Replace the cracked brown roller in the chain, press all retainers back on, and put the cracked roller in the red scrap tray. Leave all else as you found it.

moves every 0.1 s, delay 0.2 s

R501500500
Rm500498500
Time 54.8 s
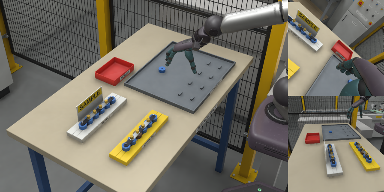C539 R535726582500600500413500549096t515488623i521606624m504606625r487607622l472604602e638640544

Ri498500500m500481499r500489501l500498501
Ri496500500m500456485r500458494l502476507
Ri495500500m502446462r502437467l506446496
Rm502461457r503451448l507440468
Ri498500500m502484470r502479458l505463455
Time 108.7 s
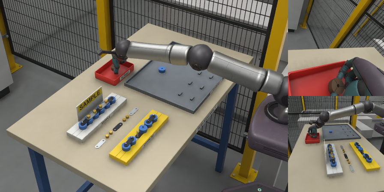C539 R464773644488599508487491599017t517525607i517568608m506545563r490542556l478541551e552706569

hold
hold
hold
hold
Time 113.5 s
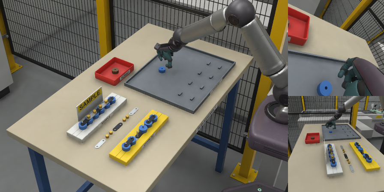C539 R522768646500600500456500590027t516518607i516576608m506543574r490540566l478539560e583661570

R499519498
R501514500
R501507500
hold
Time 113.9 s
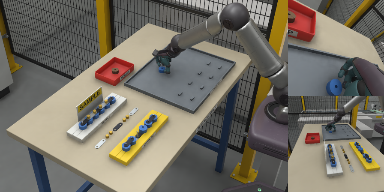C539 R520774645500600500456500590027t516518607i516576608m506543574r490540566l478539560e578664570

hold
hold
Rt501505500i501495500
hold
Ri501495500
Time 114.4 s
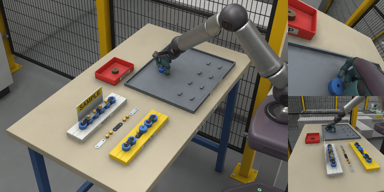C539 R520776645500600500456500590026t516518607i516576608m506543574r490540566l478539560e577665570

Ri500495500
Rt500501500i500495500
Rt500501500i500495500
R501499500t500500499i500499499
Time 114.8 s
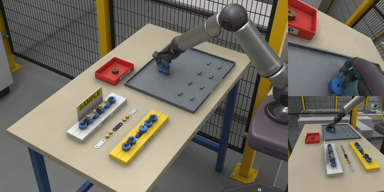C539 R520776645500600500456500590018t517523607i517569608m506543574r490540566l478539560e577665570

Rt500503498i500498498m500500498r500500498l501500498
R501498500t500504499i500497498m500500497r500500497
R501496500t501505499i501495498m500500497r500500497l501501497
R501493500i501495499m500500497r500500497
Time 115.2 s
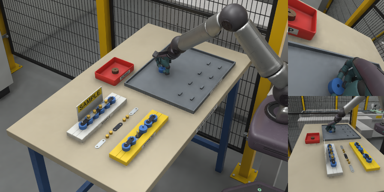C539 R520776645500600500456500590017t517524606i517568607m506543573r490540565l479539559e577665570

R501490500m500500497r500500497l501500498
R501488500m500500497r500500497l500500498
R501488500i501494498m500500497r500500497l500500498
R501489500
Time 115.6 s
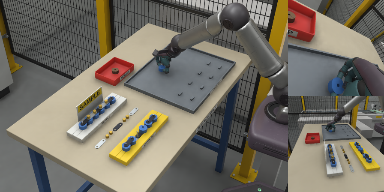C539 R520774645500600500456500590016t518525606i517568608m506543569r490540561l479540556e578664570

R501492500t499503499m500500497r500501497l500501498
hold
hold
Rm500501498r500501499l500501498
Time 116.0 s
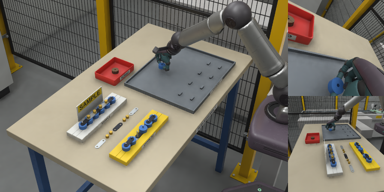C539 R520770645500600500456500590016t517525607i517568608m506544565r490541558l478541553e580663569

hold
R501498499
R500492495500499500500r499501499
R498485488500497500500
R494480474500493500500
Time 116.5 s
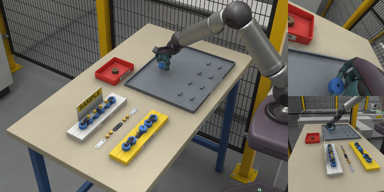C539 R520770645500600500456500590016t517525607i517568608m506544563r490542557l478542551e580662569

R491480459500490500500
R488484447500488500500
R488487441500488500500
R487490439500489500500
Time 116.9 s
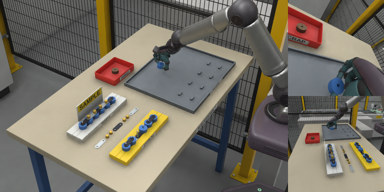C539 R518764635500600500448500586016t517525607i517568608m506544563r489543556l478542551e584658565

R487492438499489500500
R486494438499490500500
R486495438500491500500
R486496438500492500500
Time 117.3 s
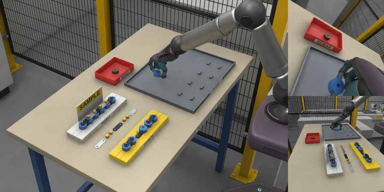C539 R513761614500600500437500578016t517525607i518568608m506544563r489543556l478542551e587653555

R487497437500492500500
R487497438500492500500
R487498438500492500500e505499477
R487498438499492500500e504500479
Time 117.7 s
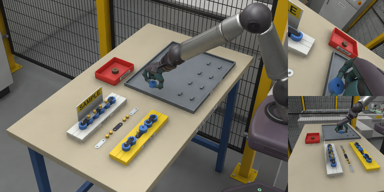C539 R507759592500600500429500571016t517525607i518568608m506544563r489543556l478542551e589652544

R487498438499492500500e503501479
R486498438499492500500e501502477
R486499438500492500500e500503477
R487500438500492500500
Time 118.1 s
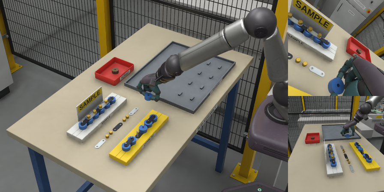C539 R502759570500600500423500564016t517525607i518568608m506544563r489543556l478542551e591651535

R487500439500493500500
R488499444
R490500451500498500500
R492500461
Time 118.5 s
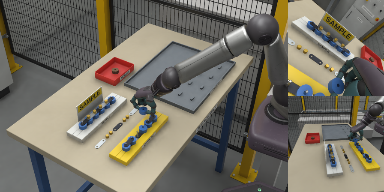C539 R496759549500600500418500557016t517525607i518568608m506544563r489543556l478542551e590653527

R495499471
R497499482
R499499490
hold
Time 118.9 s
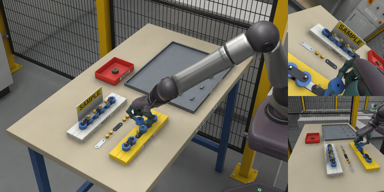C539 R493759535500600500417500556016t517525607i518568608m506544563r489543556l478542551e589655520

hold
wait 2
Rt501503498m500501500
hold
hold
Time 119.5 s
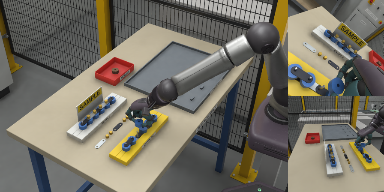C539 R493759534500600500417500556016t517525607i518568608m506544563r489543556l478542551e589656519

hold
R499502496
R498505492
R497507490
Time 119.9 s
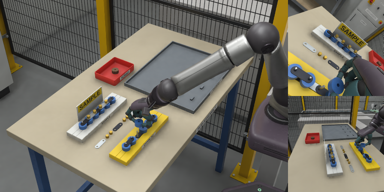C539 R493759534500600500417500556017t518525606i517568608m506545563r489543556l478542551e589655519

R498507491
R499506495
R500506498
R501505500
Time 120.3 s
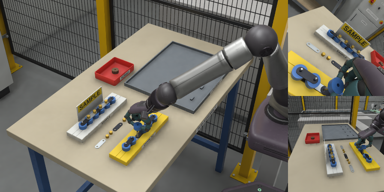C539 R492762531500600500417500556017t518525606i517568608m506545563r489543556l478542551e588657517

R501504500
R501504500
R501504500
hold
